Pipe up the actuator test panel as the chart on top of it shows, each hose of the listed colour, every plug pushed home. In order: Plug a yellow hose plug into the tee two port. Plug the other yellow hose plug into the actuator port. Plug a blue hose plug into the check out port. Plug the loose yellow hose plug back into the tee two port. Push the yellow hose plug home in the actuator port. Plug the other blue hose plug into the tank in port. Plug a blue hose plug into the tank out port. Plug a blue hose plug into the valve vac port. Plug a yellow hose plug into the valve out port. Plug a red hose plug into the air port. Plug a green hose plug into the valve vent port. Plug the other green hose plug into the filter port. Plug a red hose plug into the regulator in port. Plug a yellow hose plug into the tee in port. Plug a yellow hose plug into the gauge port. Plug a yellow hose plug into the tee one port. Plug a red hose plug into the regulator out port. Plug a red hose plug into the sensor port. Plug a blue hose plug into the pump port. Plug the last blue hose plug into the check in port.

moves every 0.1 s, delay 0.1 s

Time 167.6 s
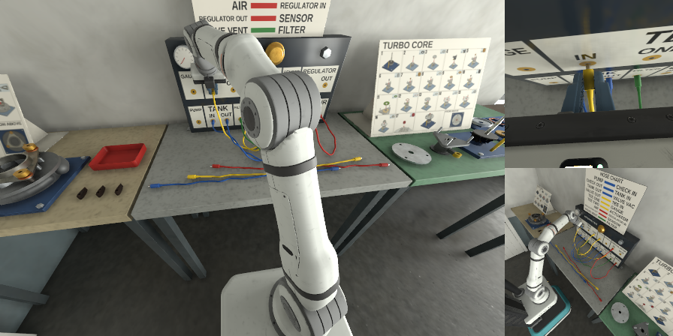C544 R461560426491580560599501514013e510526310

R498501512
R498502514
hold
hold
R499501504
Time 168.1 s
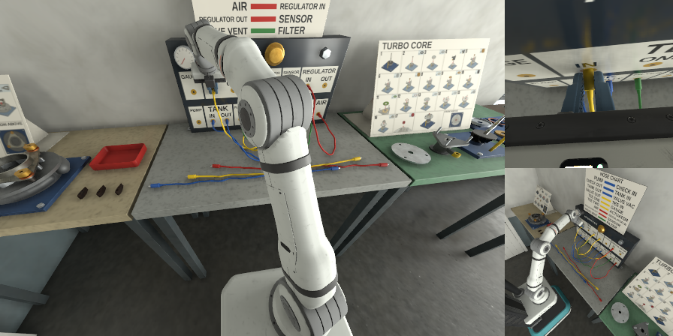C544 R460560428491581559599501514013e509528314

R500500499
R500500498502500500500
hold
hold
R500500499500500500510
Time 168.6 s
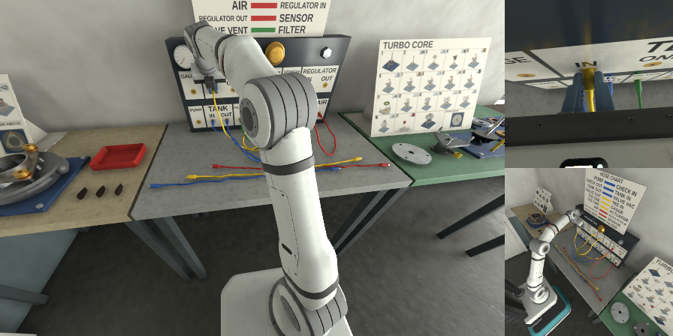C544 R460560427491579561599500514013e510527311

hold
hold
hold
hold
hold
R502491491
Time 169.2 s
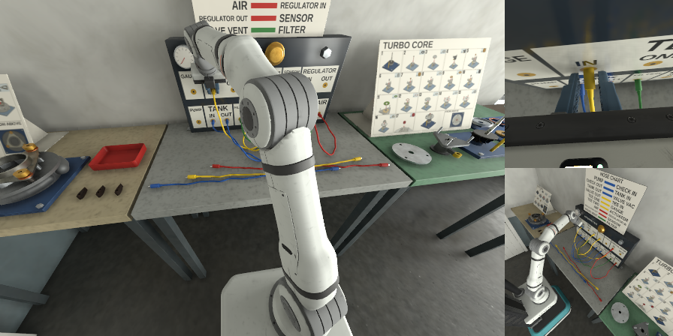C544 R460560427491579561599500514023e510527310

R503483481500499500500
R502478468500496500500
R501483461500492500500
R499489459501487500500
R499496460502483500500
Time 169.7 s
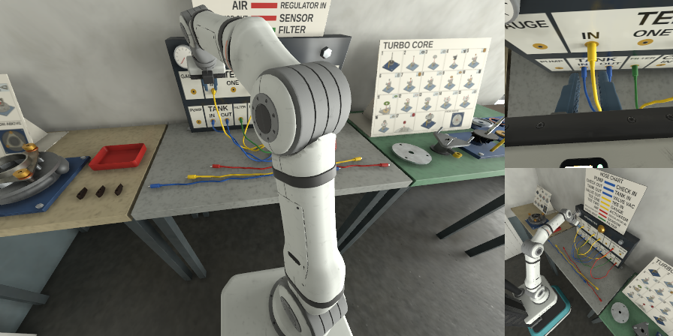C544 R461552413486579560598500522023e514521300

R498503463501480501500
R498506464501480501500
R497508464501480501500
R495509464501480501500
R496510465501481501500
